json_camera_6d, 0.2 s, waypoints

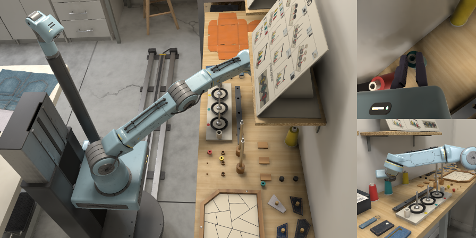R 426 -110 1429, 73 68 11, -56 68 -48, 17. Base. Camera 1169, -10 -63 -77
{"arm": {"position": [0.426, -0.110, 1.429], "rotation": [0.400, -0.281, -0.872, -0.559, 0.679, -0.475], "gripper": 0.017}, "base": [0.000, 0.000, 0.000]}

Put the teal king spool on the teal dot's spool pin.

{"arm": {"position": [0.425, -0.117, 1.422], "rotation": [0.400, -0.281, -0.873, -0.559, 0.680, -0.475], "gripper": 0.000}, "base": [0.000, 0.000, 0.000]}
